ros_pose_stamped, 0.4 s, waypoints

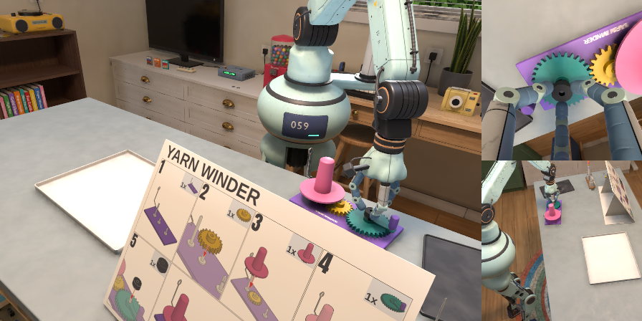R 528 130 58, 0 1 -100, -100 2 0, 27, tips 0 -21 146, 19 11 147, -18 11 146. Base. Camera 1210 -110 515, -88 -8 -47, -11 99 4
pose: {position: {x: 0.5281, y: 0.1304, z: 0.0580}, orientation: {x: -0.702, y: 0.713, z: 0.001, w: 0.004}}
gripper: {position: 0.0272}
thumb: {thumb_x: 0.0000, thumb_y: -0.0215, thumb_z: 0.1462}
index: {index_x: 0.0191, index_y: 0.0109, index_z: 0.1467}
middle: {middle_x: -0.0184, middle_y: 0.0107, middle_z: 0.1464}
base: {forward: 0.0000, left: 0.0000, turn_left: 0.000}

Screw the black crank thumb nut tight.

pose: {position: {x: 0.5282, y: 0.1304, z: 0.0574}, orientation: {x: -0.462, y: 0.887, z: 0.000, w: 0.005}}
gripper: {position: 0.0098}
thumb: {thumb_x: 0.0000, thumb_y: -0.0144, thumb_z: 0.1435}
index: {index_x: 0.0089, index_y: 0.0054, index_z: 0.1421}
middle: {middle_x: -0.0087, middle_y: 0.0044, middle_z: 0.1421}
base: {forward: -0.0002, left: 0.0000, turn_left: 0.000}
